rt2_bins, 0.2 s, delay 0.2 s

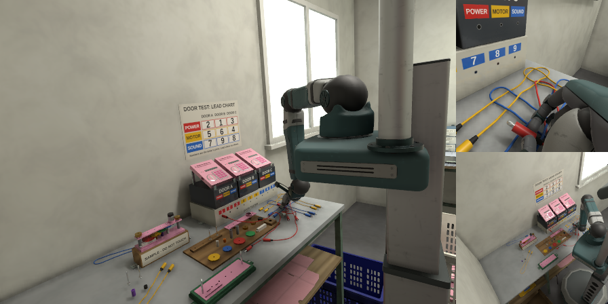R 418 -336 14, 56 5 -82, 10 -99 1, 0, tips 18 36 106, 20 56 108, 7 46 62. Camera -76 733 527, 58 -79 -18, -81 -57 -10

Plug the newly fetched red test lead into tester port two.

0 128 129 128 128 128 129 255 127 123 130 127 132 130 128 128 128
